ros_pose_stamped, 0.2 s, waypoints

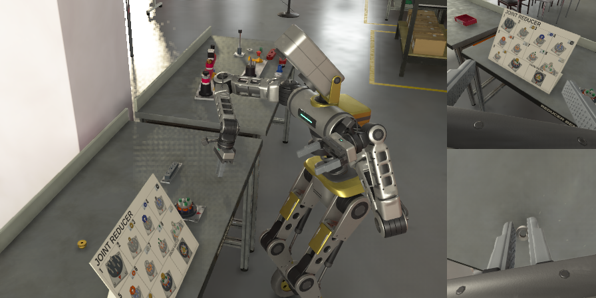R 377 -188 858, 18 -2 -98, -10 -100 0, 16. L 341 358 1210, 95 -11 -29, -14 -98 -10, 110. Base. Camera 1082 1348 1951, -37 -78 -50, -91 42 2
right_pose: {position: {x: 0.3774, y: -0.1877, z: 0.8575}, orientation: {x: 0.995, y: -0.049, z: 0.090, w: 0.003}}
right_gripper: {position: 0.0163}
left_pose: {position: {x: 0.3412, y: 0.3576, z: 1.2103}, orientation: {x: 0.798, y: -0.088, z: 0.596, w: 0.001}}
left_gripper: {position: 0.1100}
base: {forward: 0.0000, left: 0.0000, turn_left: 0.000}

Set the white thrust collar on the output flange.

right_pose: {position: {x: 0.4456, y: -0.1426, z: 0.8945}, orientation: {x: 0.985, y: -0.151, z: 0.085, w: 0.012}}
right_gripper: {position: 0.0103}
left_pose: {position: {x: 0.3405, y: 0.3585, z: 1.2104}, orientation: {x: 0.799, y: -0.088, z: 0.595, w: 0.001}}
base: {forward: 0.0006, left: 0.0000, turn_left: 0.000}
